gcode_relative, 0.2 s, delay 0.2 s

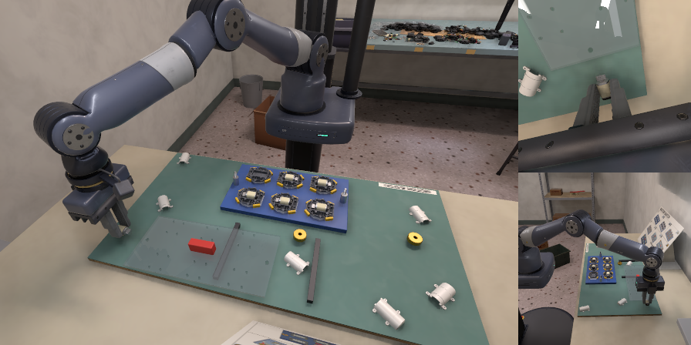R 669 -273 48, 1 1 -100, 100 2 1, 17. Base. Camera 938 105 476, -74 -22 -63, -27 96 -3

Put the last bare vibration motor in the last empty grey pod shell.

G91 G1 X-40.0 Y36.2 Z10.0 A0.0 B-0.1 C-0.2 S0.0
